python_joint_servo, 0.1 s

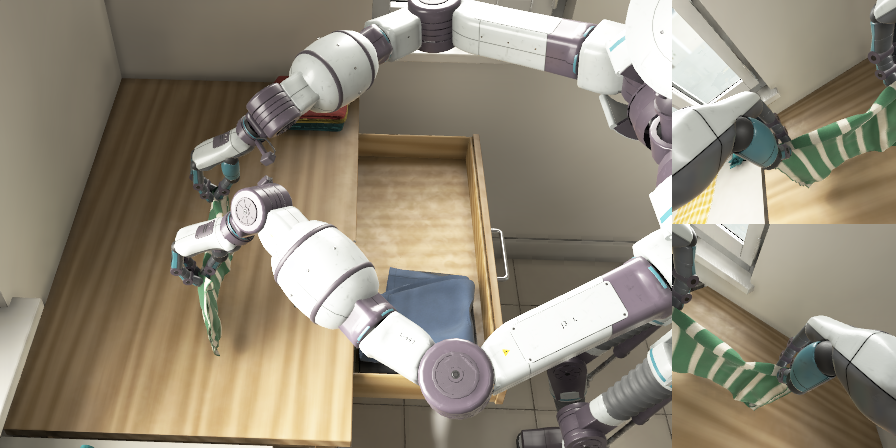R joints 102 38 -86 83 50 -62 56, 919 -176 362, 7 0 -100, 100 -4 7, 0, tips 23 53 151, 30 70 153, 6 65 152. L joints 89 23 -64 78 37 -73 48, 925 44 362, 6 -1 -100, -100 3 -6, 0, tips 23 -53 151, 30 -72 154, 6 -66 152. Torso joints 495. Base. Camera 682 1061 1618, -1 -67 -74, -100 1 1
right.servo_j([1.776, 0.662, -1.494, 1.445, 0.871, -1.075, 0.981])
right.gripper.move(0.000)
right.move_thumb(0.023, 0.053, 0.151)
right.move_index(0.030, 0.070, 0.153)
right.move_middle(0.006, 0.065, 0.152)
left.servo_j([1.554, 0.408, -1.120, 1.365, 0.649, -1.268, 0.838])
left.gripper.move(0.000)
left.move_thumb(0.023, -0.053, 0.151)
left.move_index(0.030, -0.072, 0.154)
left.move_middle(0.006, -0.066, 0.152)
torso.move(0.495)
base.move(0.000, 0.000, 0.000)

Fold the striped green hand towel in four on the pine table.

right.servo_j([1.783, 0.644, -1.486, 1.408, 0.882, -1.070, 0.957])
right.move_thumb(0.025, 0.077, 0.140)
right.move_index(0.029, 0.051, 0.145)
right.move_middle(0.006, 0.060, 0.149)
left.servo_j([1.568, 0.391, -1.114, 1.326, 0.654, -1.259, 0.818])
left.move_thumb(0.026, -0.079, 0.139)
left.move_index(0.029, -0.052, 0.146)
left.move_middle(0.006, -0.062, 0.150)
